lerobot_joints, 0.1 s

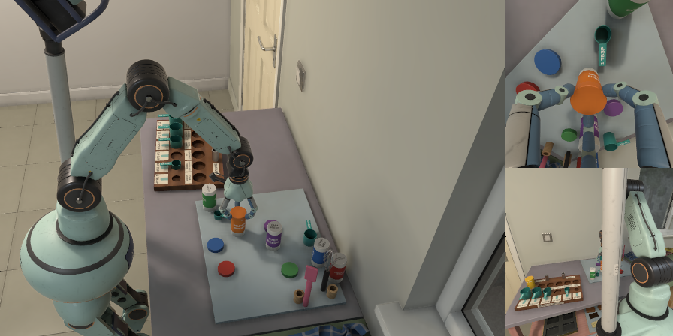R joints -1 24 114 0 36 -22, 442 6 108, 1 0 -100, 92 39 0, 46, tips 0 -31 145, 26 15 144, -29 16 145. Torso joints 308. Base. Camera 223 -1117 1344, 17 72 -67, 98 -19 4
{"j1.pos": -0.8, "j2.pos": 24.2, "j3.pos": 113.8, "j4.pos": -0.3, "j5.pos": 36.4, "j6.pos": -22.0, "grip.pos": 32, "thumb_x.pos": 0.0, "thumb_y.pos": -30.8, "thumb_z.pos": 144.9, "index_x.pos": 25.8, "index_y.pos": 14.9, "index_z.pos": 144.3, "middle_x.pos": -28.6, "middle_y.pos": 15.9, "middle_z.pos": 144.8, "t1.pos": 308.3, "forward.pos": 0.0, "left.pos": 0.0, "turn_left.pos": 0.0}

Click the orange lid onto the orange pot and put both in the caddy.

{"j1.pos": -0.8, "j2.pos": 22.5, "j3.pos": 113.8, "j4.pos": -0.3, "j5.pos": 38.0, "j6.pos": -22.0, "grip.pos": 22, "thumb_x.pos": 0.0, "thumb_y.pos": -3.9, "thumb_z.pos": 132.9, "index_x.pos": -6.5, "index_y.pos": -4.1, "index_z.pos": 124.9, "middle_x.pos": 6.4, "middle_y.pos": -3.7, "middle_z.pos": 125.3, "t1.pos": 307.9, "forward.pos": 0.2, "left.pos": -0.2, "turn_left.pos": 0.0}
